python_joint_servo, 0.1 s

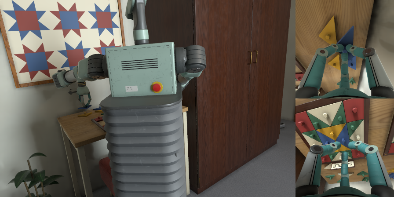R joints 61 -7 -48 73 152 161 76, 524 58 99, 0 0 -100, 0 100 0, 22, tips 0 -19 146, 16 9 146, -16 9 146. L joints 64 62 -62 65 -138 105 35, 513 569 70, 4 4 -100, 37 93 5, 8, tips 0 12 146, 10 -6 146, -10 -6 146. Torso joints 324. Base. Camera -844 -152 462, 95 17 -26, 15 -99 -9
right.servo_j([1.059, -0.125, -0.844, 1.280, 2.650, 2.810, 1.319])
right.gripper.move(0.022)
right.move_thumb(0.000, -0.019, 0.146)
right.move_index(0.016, 0.009, 0.146)
right.move_middle(-0.016, 0.009, 0.146)
left.servo_j([1.120, 1.089, -1.075, 1.140, -2.415, 1.837, 0.617])
left.gripper.move(0.008)
left.move_thumb(0.000, 0.012, 0.146)
left.move_index(0.010, -0.006, 0.146)
left.move_middle(-0.010, -0.006, 0.146)
torso.move(0.324)
base.move(0.000, 0.000, 0.000)

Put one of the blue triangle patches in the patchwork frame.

right.servo_j([1.059, -0.126, -0.843, 1.279, 2.650, 2.809, 1.318])
right.move_index(0.017, 0.009, 0.146)
right.move_middle(-0.017, 0.009, 0.146)
left.servo_j([1.060, 1.183, -1.083, 1.501, -2.366, 1.834, 0.576])
left.gripper.move(0.000)
left.move_thumb(0.000, 0.005, 0.143)
left.move_index(0.000, 0.001, 0.140)
left.move_middle(0.000, 0.000, 0.141)
